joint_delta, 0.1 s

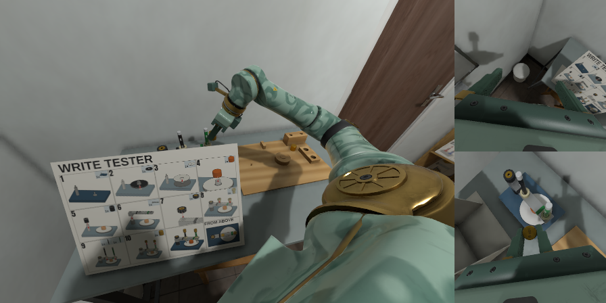R joints 49 67 -25 118 -131 100 -21, 483 -322 200, 46 27 -84, 50 -87 -1, 25. L joints 67 119 -17 130 -87 87 0, 320 390 409, 68 -9 -73, -8 -100 5, 110. Torso joints 355. Base. Head -43 41. Camera 121 -58 500, 56 -52 -65, -68 -73 0

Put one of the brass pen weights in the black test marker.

R647407408402452571434490 L502500499500501500499500 B500500500
